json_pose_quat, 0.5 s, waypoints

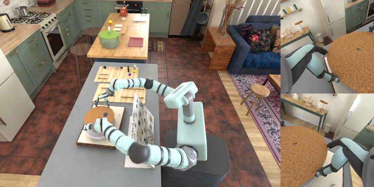R 697 -87 173, -1 42 -91, 100 -1 -2, 81, tips 9 -9 102, 19 82 106, 6 89 106. L 681 111 172, 4 -41 -91, -99 -14 2, 81, tips 10 8 102, 20 -83 106, 6 -90 105. Base. Camera 269 703 1089, 13 -72 -68, -98 -19 1
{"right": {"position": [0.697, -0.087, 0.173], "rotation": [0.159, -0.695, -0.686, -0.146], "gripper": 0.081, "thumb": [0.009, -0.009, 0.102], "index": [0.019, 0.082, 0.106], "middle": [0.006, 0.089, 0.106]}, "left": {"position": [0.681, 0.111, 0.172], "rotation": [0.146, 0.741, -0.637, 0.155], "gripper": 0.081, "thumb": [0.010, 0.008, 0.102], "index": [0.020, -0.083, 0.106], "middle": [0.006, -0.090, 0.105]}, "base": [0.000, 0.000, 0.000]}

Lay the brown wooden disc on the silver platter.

{"right": {"position": [0.693, -0.080, 0.157], "rotation": [0.161, -0.691, -0.689, -0.148], "gripper": 0.067, "thumb": [0.016, -0.006, 0.102], "index": [0.023, 0.074, 0.107], "middle": [0.006, 0.090, 0.105]}, "left": {"position": [0.677, 0.107, 0.156], "rotation": [0.148, 0.739, -0.639, 0.155], "gripper": 0.067, "thumb": [0.017, 0.006, 0.102], "index": [0.023, -0.077, 0.107], "middle": [0.005, -0.090, 0.105]}}
